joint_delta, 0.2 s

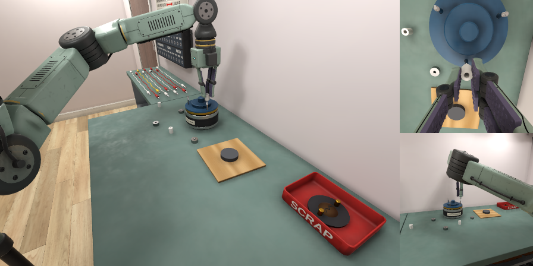R joints -41 112 83 77 70 101 -112, 794 -5 155, 1 0 -100, 95 -30 0, 13. Torso joints 585. Base. Camera 319 -465 403, 58 61 -54, 71 -70 -4

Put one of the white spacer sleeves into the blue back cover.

R499497502505502496498496 B500500500
